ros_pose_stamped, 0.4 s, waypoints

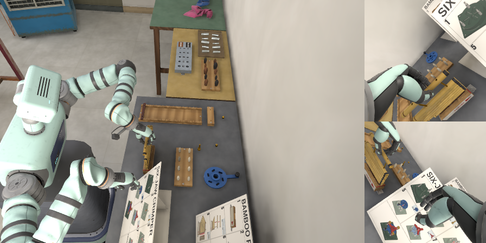R 448 -203 238, 0 0 -100, 98 19 0, 19, tips 12 24 104, 18 55 105, 3 56 105. L 497 17 188, 0 1 -100, -100 7 0, 8, tips 13 -29 104, 18 -50 105, 3 -51 104. Base. Camera 594 -561 1063, 6 62 -78, 100 -3 5
right_pose: {position: {x: 0.4479, y: -0.2031, z: 0.2382}, orientation: {x: 0.637, y: 0.771, z: -0.001, w: 0.001}}
right_gripper: {position: 0.0191}
right_thumb: {thumb_x: 0.0122, thumb_y: 0.0236, thumb_z: 0.1042}
right_index: {index_x: 0.0177, index_y: 0.0550, index_z: 0.1054}
right_middle: {middle_x: 0.0029, middle_y: 0.0556, middle_z: 0.1049}
left_pose: {position: {x: 0.4974, y: 0.0173, z: 0.1882}, orientation: {x: -0.681, y: 0.732, z: 0.004, w: 0.002}}
left_gripper: {position: 0.0083}
left_thumb: {thumb_x: 0.0128, thumb_y: -0.0293, thumb_z: 0.1040}
left_index: {index_x: 0.0175, index_y: -0.0499, index_z: 0.1049}
left_middle: {middle_x: 0.0029, middle_y: -0.0506, middle_z: 0.1044}
base: {forward: 0.0000, left: 0.0000, turn_left: 0.000}

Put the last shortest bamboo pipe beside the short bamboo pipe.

right_pose: {position: {x: 0.4480, y: -0.2031, z: 0.2380}, orientation: {x: 0.637, y: 0.771, z: -0.001, w: 0.001}}
right_gripper: {position: 0.0193}
right_thumb: {thumb_x: 0.0124, thumb_y: 0.0239, thumb_z: 0.1042}
right_index: {index_x: 0.0177, index_y: 0.0548, index_z: 0.1053}
right_middle: {middle_x: 0.0029, middle_y: 0.0552, middle_z: 0.1048}
left_pose: {position: {x: 0.4987, y: 0.0168, z: 0.1834}, orientation: {x: -0.681, y: 0.732, z: -0.006, w: -0.001}}
left_gripper: {position: 0.0000}
left_thumb: {thumb_x: 0.0138, thumb_y: -0.0418, thumb_z: 0.0998}
left_index: {index_x: 0.0167, index_y: -0.0411, index_z: 0.1018}
left_middle: {middle_x: 0.0032, middle_y: -0.0466, middle_z: 0.1026}
base: {forward: 0.0001, left: 0.0000, turn_left: 0.000}
